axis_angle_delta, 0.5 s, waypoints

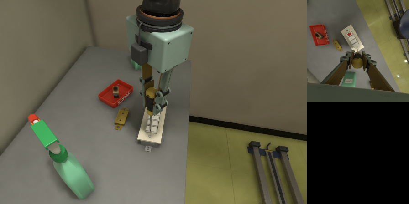R 944 -204 237, 0 0 -100, -78 62 0, 31. Base. Camera 904 151 631, 7 -67 -74, -98 -17 5

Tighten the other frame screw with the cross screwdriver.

position: 0.4 -0.2 0.1; rotation: 0.00 -0.01 1.00 45.0; gripper: 0.0
base: 0.0 0.0 0.0
